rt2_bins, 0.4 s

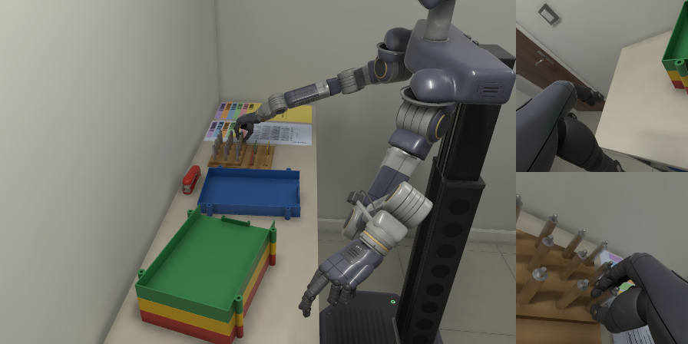R 613 -419 51, 19 -8 -98, 91 -36 21, 7, tips 15 36 124, 24 57 125, 7 59 125, -10 40 63, -21 39 57. L 304 600 222, 14 10 -99, -81 -56 -17, 96, tips 15 12 123, 24 -103 125, 6 -106 125, -10 -40 66, -21 -39 59. Base. Camera 383 1202 868, 9 -85 -52, -99 -10 0

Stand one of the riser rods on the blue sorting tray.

0 128 133 168 128 128 130 255 128 127 128 128 127 128 128 127 128 128 128 125 128 128 126 128 128 128 128 128 128 0 128 128 128 128 128 128 128 128 128 128 128 128 128 128 128 128 128 128
